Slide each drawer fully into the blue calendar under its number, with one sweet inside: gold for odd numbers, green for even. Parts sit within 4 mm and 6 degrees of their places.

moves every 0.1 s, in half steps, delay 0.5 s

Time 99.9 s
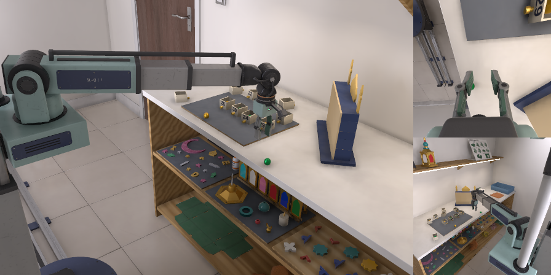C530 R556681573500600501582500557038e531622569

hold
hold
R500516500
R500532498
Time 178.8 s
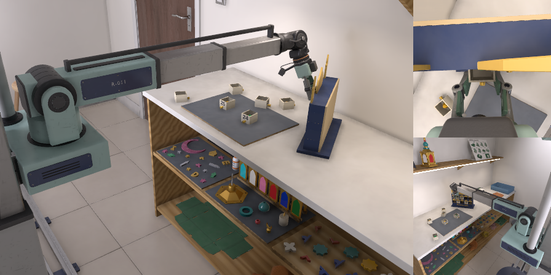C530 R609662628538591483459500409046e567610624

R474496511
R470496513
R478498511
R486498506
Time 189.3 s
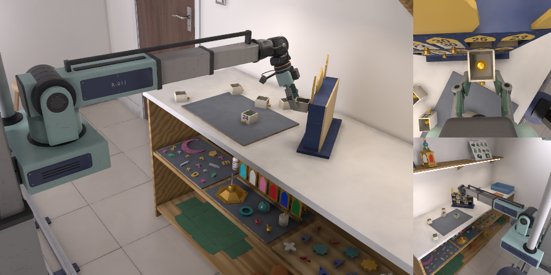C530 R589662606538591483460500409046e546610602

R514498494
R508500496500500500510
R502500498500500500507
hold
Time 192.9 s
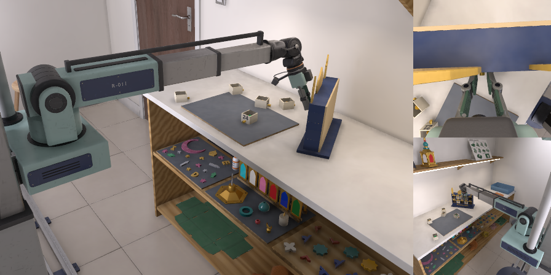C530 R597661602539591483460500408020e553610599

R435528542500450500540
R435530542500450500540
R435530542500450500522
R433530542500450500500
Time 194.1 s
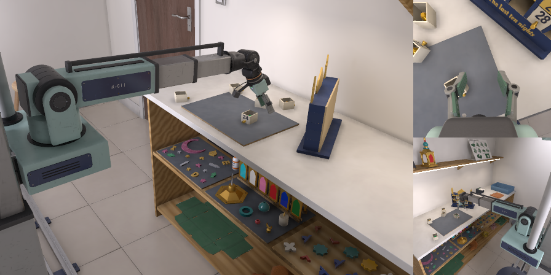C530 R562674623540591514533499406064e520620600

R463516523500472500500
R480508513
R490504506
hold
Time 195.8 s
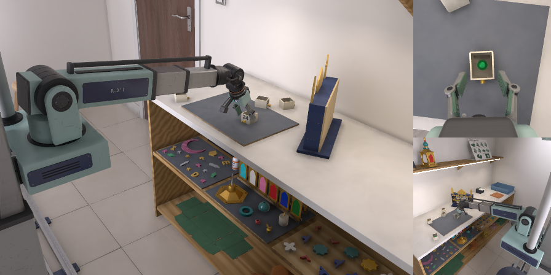C530 R544690634530591530571500430064e508635601

hold
hold
hold
R500502500
hold
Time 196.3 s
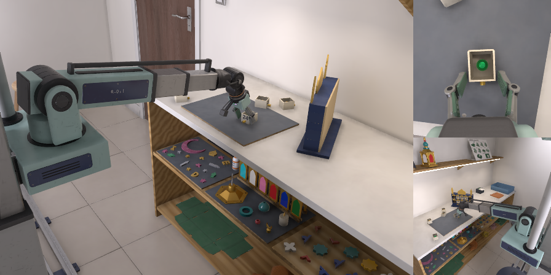C530 R544692634530591530571500430064e508636601

R500502500500500500493
R500502500500500502504
hold
hold
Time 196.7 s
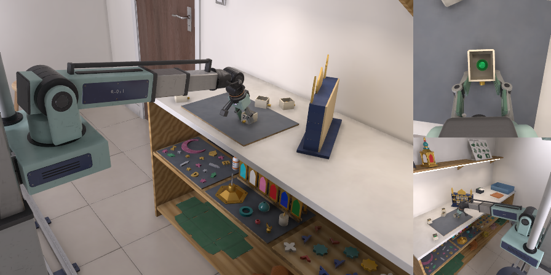C530 R544692634530591530572500430046e508636601

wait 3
R502486500
R504466500500502500500
R518438505500512500500
R532420509500522500500
R552436514500532500500
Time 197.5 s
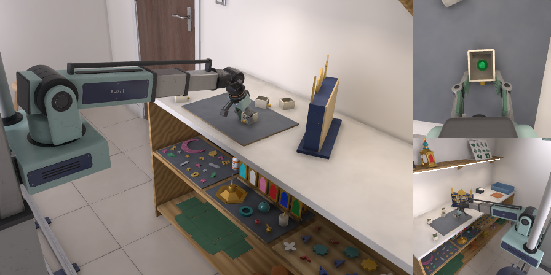C530 R544692634529591530572500430046e508636601

R565462518500540500500
R573486518500544498500
R575496520500546498500
R573498520500546500500
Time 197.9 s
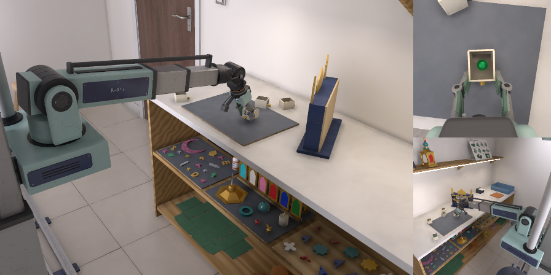C530 R546684634531591529568500426046e510629603

R573500520500546500500
R573500518500546500500
R575500518500548498500
R575500518500548500500
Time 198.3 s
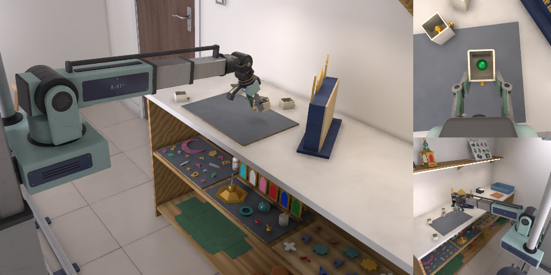C530 R558679637537591520547500412046e518625610

R575500520500548500500
R573500520500546500500
R573500520498546498500
R573500518498546500500
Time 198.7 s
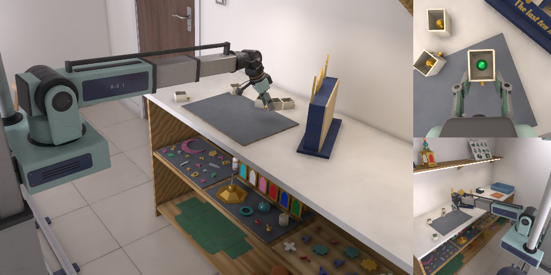C530 R571679641541591509521500402046e529625620

R575498518500546500500
R578498516500546500500
R576498512500542498500
R568500504500530498500
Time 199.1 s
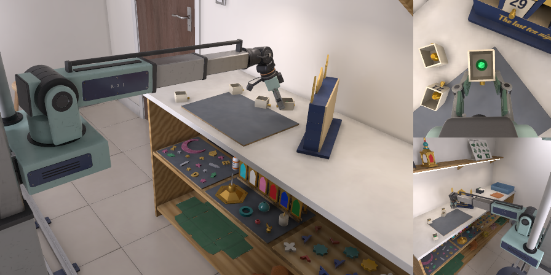C530 R584679644542591497493500400046e541626630

R554500494500516500500
R534500491500506500500
hold
hold
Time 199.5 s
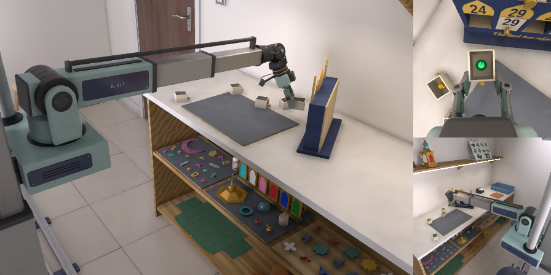C530 R595679647540591487469500405046e552625637

hold
R508500496
R518500493
R528500487
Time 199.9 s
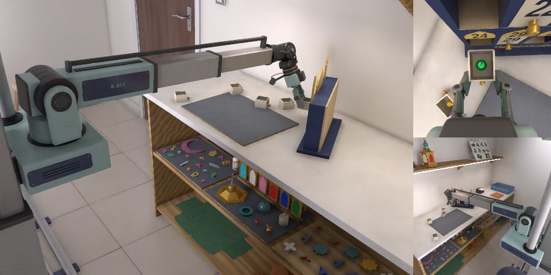C530 R604679646538591483460500408046e562626641

R534500485
R539498483
R539498483
R532500485
R524500489
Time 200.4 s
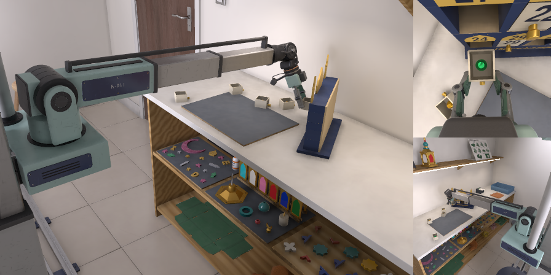C530 R606679645539591483460500408046e565626640

R514500494
R508500498500500500510
R502500500500500500507
hold
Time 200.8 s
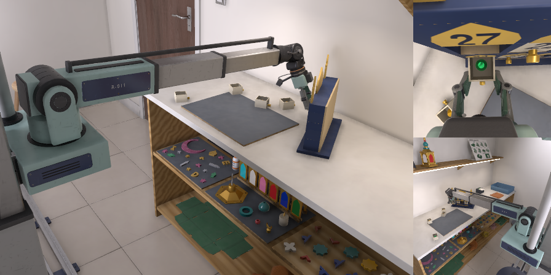C530 R612679643538591483460500408046e571626637

hold
hold
R492500504
R484498508
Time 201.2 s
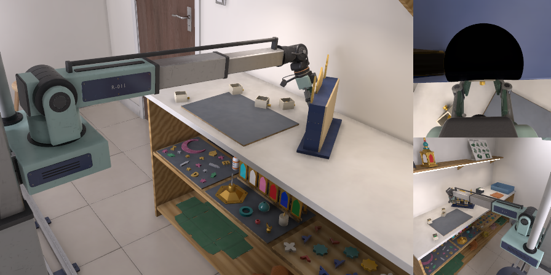C530 R615679642538591483460500408046e573626637

R474496511
R472496513
R476498509
R486500506
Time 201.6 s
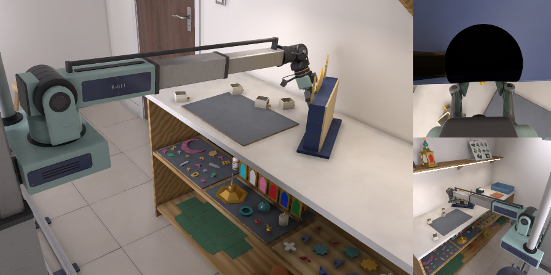C530 R615679642538591483460500408053e573626637

hold
hold
R500500500500502500467
hold
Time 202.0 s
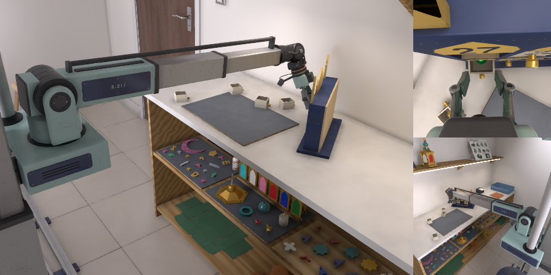C530 R611679644539591483460500408053e568625638

hold
hold
hold
hold
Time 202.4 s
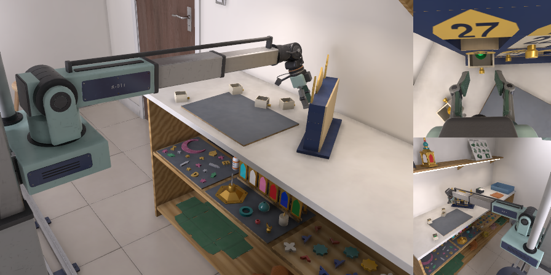C530 R610679644538591483460500409053e568625639

R506500498
R516500492
R526500489
R532500485
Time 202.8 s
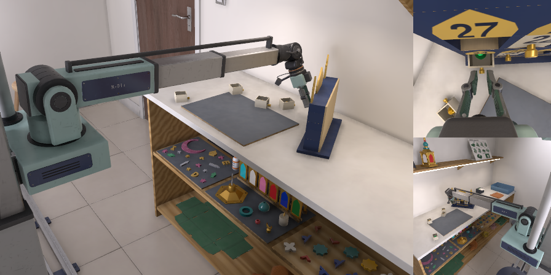C530 R610679644538591483459500409020e568625639

R530500487
R524500489
R516500494
hold
hold
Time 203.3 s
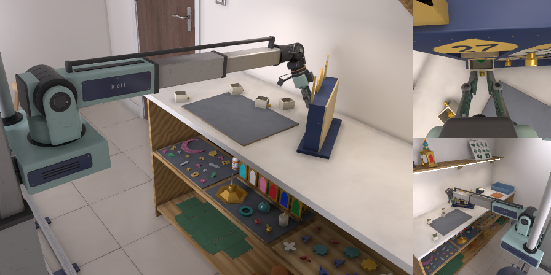C530 R613679642538591483459500409020e571625637

hold
hold
R484500506500498500500
R468500515500496500500
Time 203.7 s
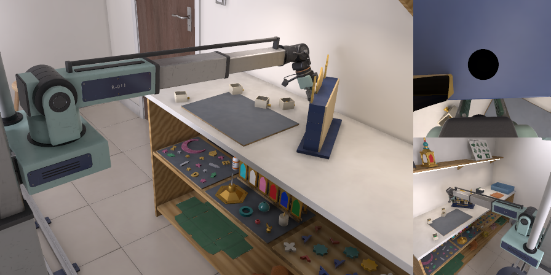C530 R616679641538591483459500409020e574625636

R449500524500484500500
R445500530500472500500
R453502529500460500500
R467502523500454500540
R477502519500452500540
R481502517500450500540
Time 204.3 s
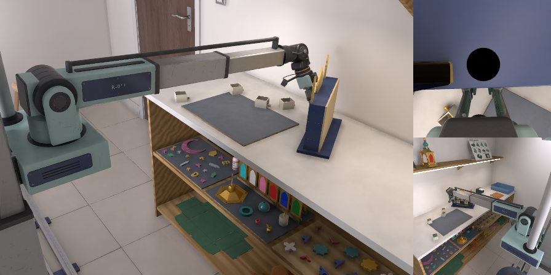C530 R613679642539591483460500408020e570625637

R481500517500450500533
R481502517500450500500
R481502517500452500500
R481502517502452500500
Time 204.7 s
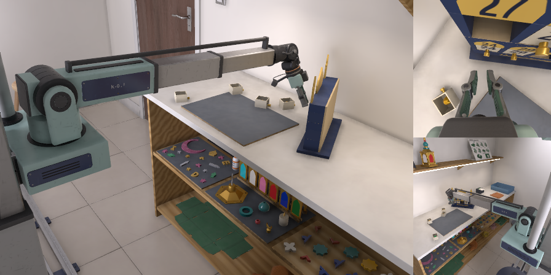C530 R606679647541591491479500402020e563625637

R481502517502450500500
R481500517500450500500
R481502517500450500500
R481502517500452500500
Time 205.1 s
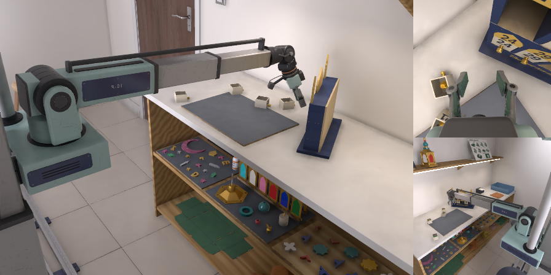C530 R603679650542591505513500401064e559626632

R481502517500452500500
R479502517500450500500
R479502517500450500500
R479502517500450500500
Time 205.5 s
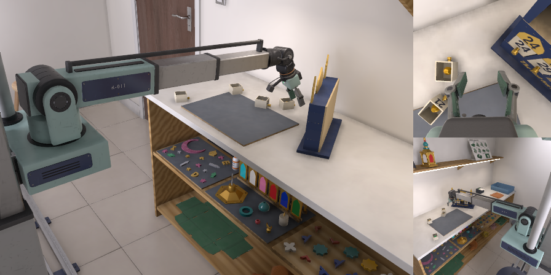C530 R599679653539591517541500409064e557626628

R481500517500450500500
R481500517500450502500
R481502517500452502500
R479502517500452500500
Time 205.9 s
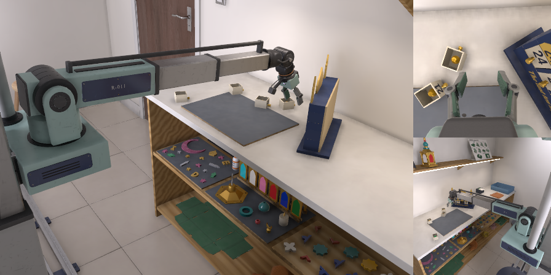C530 R596680656532591527566500424064e558626626

R479502517500450500500
R480502515500450500500
R480502515502450500500
R480502515502452500500
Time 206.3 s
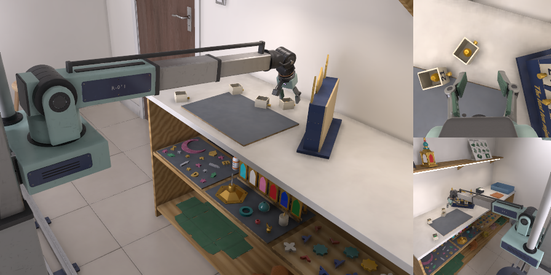C530 R593680659524591535583500444064e559626625

R480502515500452500500
R480502515500450500500
R479502517500450500500
R479500517500450500500
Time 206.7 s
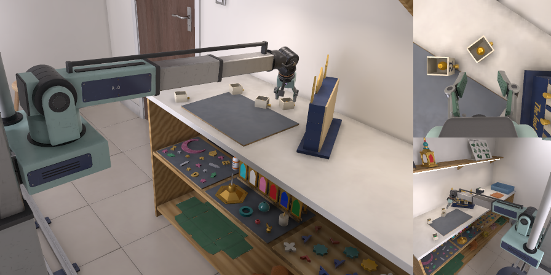C530 R589680662511591540597500474064e563627625

R480500515500452502500
R480502515500452502500
R480502515500450500500
R482502515500450500500
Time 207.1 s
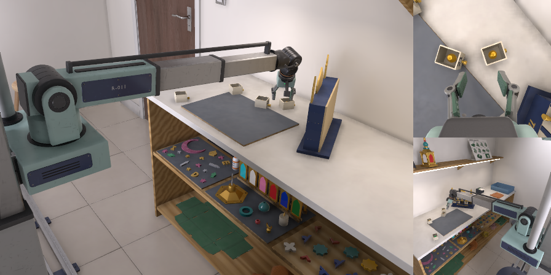C530 R586681664501591542600500499064e565627626

R482502515500450500500
R482502515500452500500
R480502515500452500500
R480502515500452500500
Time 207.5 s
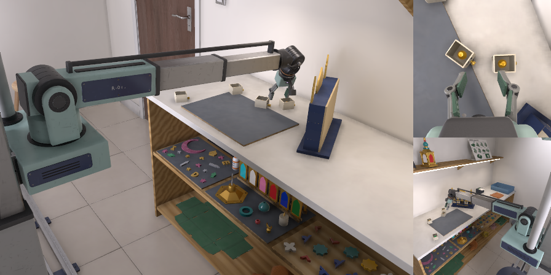C530 R582681667488591540596500528064e569627630

R480500513500450500500
R480502513500450500500
R480502513500452500500
R482502513500454500500
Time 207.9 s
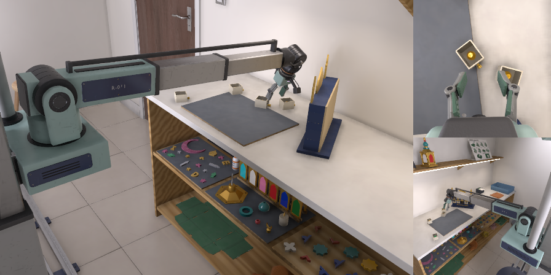C530 R579681670477591535583500555064e572628635

R486500512500462502500
R490500508500472502500
R494500504
hold
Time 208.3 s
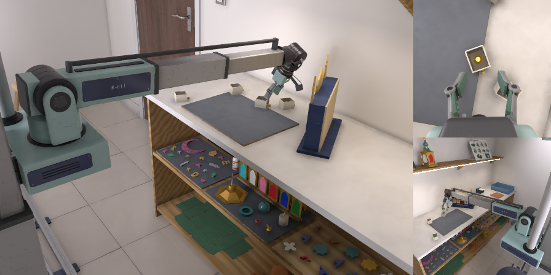C530 R575681673467591526561499580064e574628644

hold
hold
R500514502
R500528502
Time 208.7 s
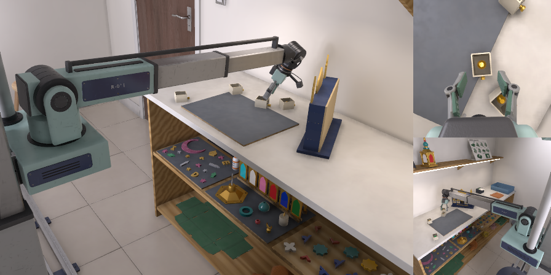C530 R573682674462591518542500591064e575628649

R500544500
R500548500
R500544500
R500534500
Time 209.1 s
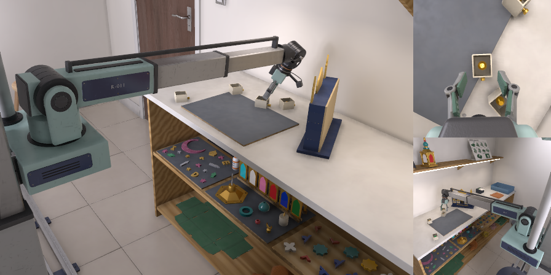C530 R573682674461591518541500591064e575629649

R500520500
R500512500
hold
hold
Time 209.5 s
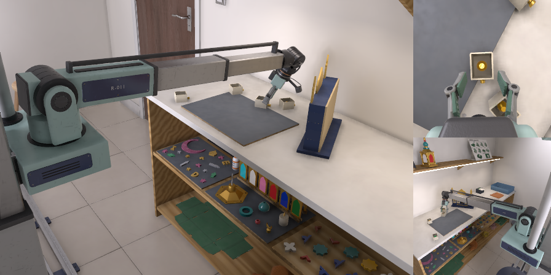C530 R572690675461590518541500591064e575635649

R500500500500500498476
hold
hold
hold
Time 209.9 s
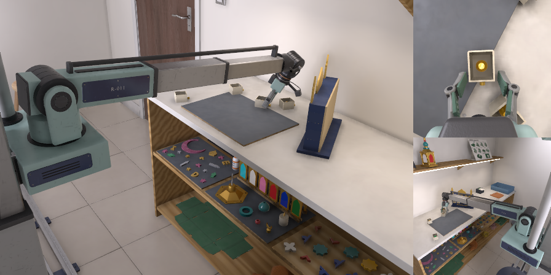C530 R573692675461590518541500591064e575638649

hold
hold
R500500500500500500493
R500500500500500500504
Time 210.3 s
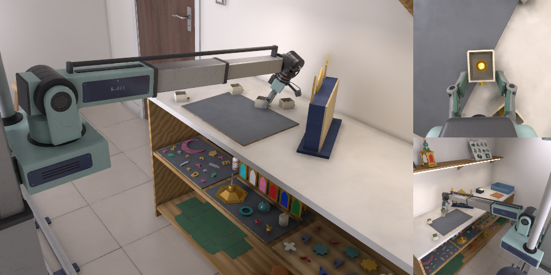C530 R573692675462591518541500591049e575638649

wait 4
R500484500
R500464498500502500500
R502436494500510500500
R502420488500522502500
R507434480500534502500
R507464476500542500500
R509486474500546500500
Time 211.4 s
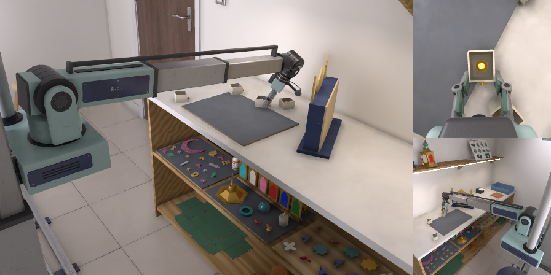C530 R573691675462591518541499591046e575637649

R509496474500548500500
R509498472500548500500
R509500474500548500500
R509500474500548500500
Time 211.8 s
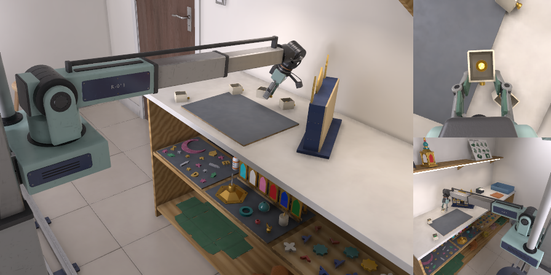C530 R573679672465591524556500583046e573626643

R509500474500548500500
R509500472500548500500
R509500472500548500500
R509500472500548500500
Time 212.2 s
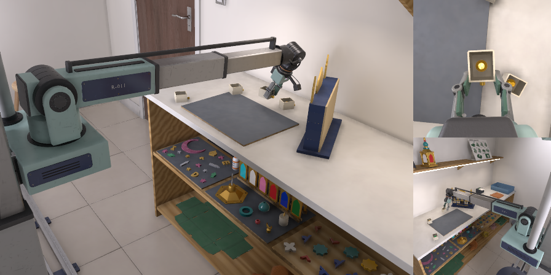C530 R575679667473591533577500563046e570625634

R509500472500548500500
R509500472500548500500
R509500474500548500500
R509500474500548500500
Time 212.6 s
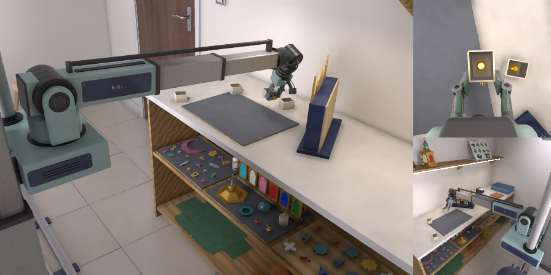C530 R576679663484591539592500539046e565625626

R509500472500546498500
R509500472500546498500
R509500472500548500500
R509500472500548500500
